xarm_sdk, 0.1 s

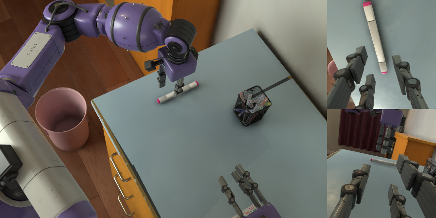R 611 -145 879, 0 100 0, 100 0 0, 38. L 626 196 856, 0 1 -100, -1 -100 -1, 38. Camera 238 -331 1949, 26 38 -89, 87 -49 5
right.set_servo_cartesian([610.8, -145.0, 879.0, -165.0, -89.8, 75.1])
right.set_gripper_position(254)
left.set_servo_cartesian([626.4, 195.5, 855.7, -179.7, -0.2, -0.5])
left.set_gripper_position(252)

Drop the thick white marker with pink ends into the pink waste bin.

right.set_servo_cartesian([610.8, -145.0, 879.0, -159.2, -89.8, 69.2])
left.set_servo_cartesian([630.5, 196.0, 850.2, -179.7, -0.2, -0.5])
